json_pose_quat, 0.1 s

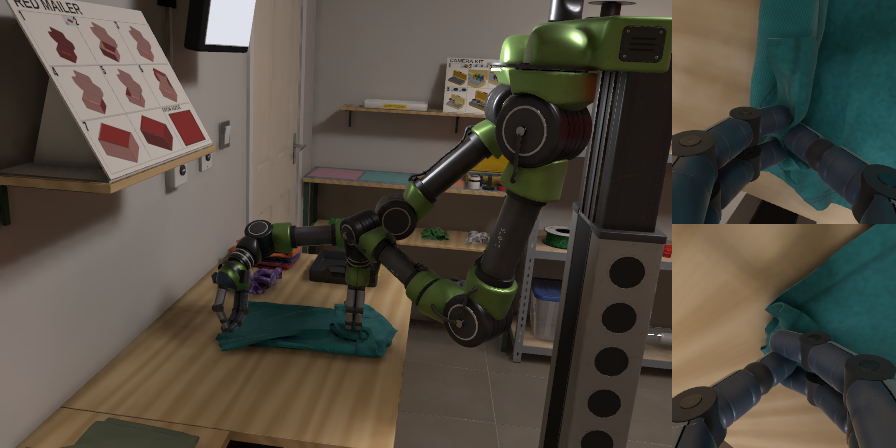R 708 -2 45, -1 44 -90, -53 -76 -37, 0, tips 0 -1 144, 12 0 146, -12 2 146. L 412 -42 65, 0 31 -95, 9 -95 -31, 0, tips 0 8 145, 12 -5 146, -12 -4 146. Base. Camera 261 1293 678, 14 -95 -27, -99 -16 4
{"right": {"position": [0.708, -0.002, 0.045], "rotation": [0.219, -0.936, 0.267, 0.066], "gripper": 0.000, "thumb": [0.000, -0.001, 0.144], "index": [0.012, 0.000, 0.146], "middle": [-0.012, 0.002, 0.146]}, "left": {"position": [0.412, -0.042, 0.065], "rotation": [0.155, -0.987, -0.043, -0.005], "gripper": 0.000, "thumb": [0.000, 0.008, 0.145], "index": [0.012, -0.005, 0.146], "middle": [-0.012, -0.004, 0.146]}, "base": [0.000, 0.000, 0.000]}

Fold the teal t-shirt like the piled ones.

{"right": {"position": [0.709, -0.008, 0.040], "rotation": [0.244, -0.930, 0.265, 0.071], "thumb": [0.000, 0.017, 0.133], "index": [0.012, -0.015, 0.137], "middle": [-0.012, -0.012, 0.138]}, "left": {"position": [0.412, -0.060, 0.049], "rotation": [0.161, -0.986, -0.043, -0.007], "thumb": [0.000, -0.013, 0.133], "index": [0.012, 0.012, 0.138], "middle": [-0.012, 0.013, 0.138]}}
